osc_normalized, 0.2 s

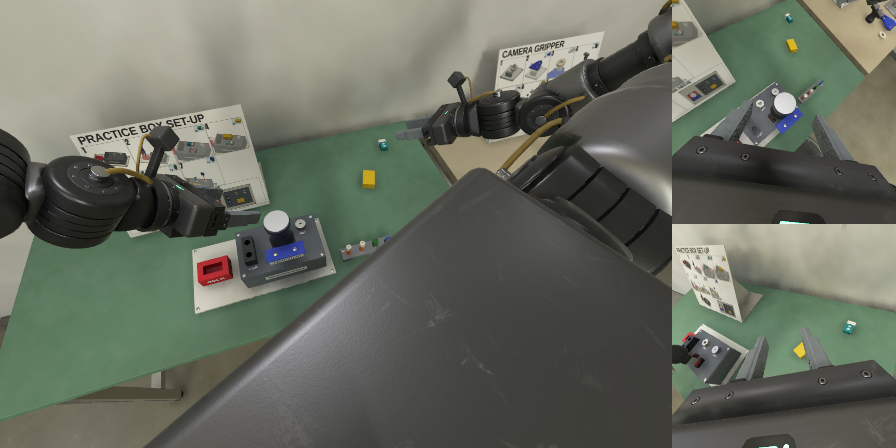R 412 -552 269, 81 24 -54, 24 -97 -8, 46. L 429 -98 348, 11 -66 -74, -97 -24 6, 84. Head -41 58. Camera 102 -45 740, 39 -35 -85, -66 -75 0

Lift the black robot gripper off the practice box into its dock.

[0.206, -0.138, -0.201, 0.005, 0.086, -0.067, 0.16, -0.004, -0.211, -0.176, 0.219, 0.051, 0.267, -0.53, 0.000, 0.000]
